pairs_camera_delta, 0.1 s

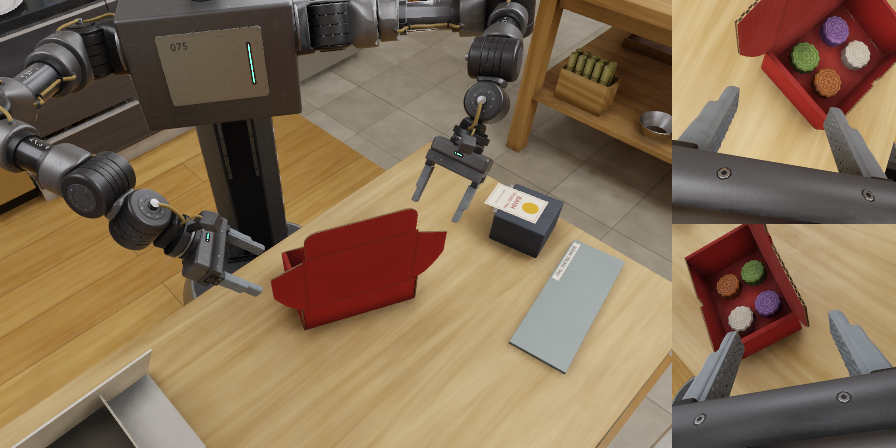R -138 76 959, 76 40 52, 5 76 -65, 76. L 193 -35 1074, -39 88 28, -81 -47 35, 76. Base. Camera 938, -3 -69 -73

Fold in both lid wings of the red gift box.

R: position x=+8 y=+5 z=-5 rotation rx=-0.7 ry=+0.4 rz=-2.4 | L: position x=+22 y=+8 z=-29 rotation rx=-6.1 ry=+8.1 rz=+14.7 | base forward=+0 left=+0 turn_left=+0.0
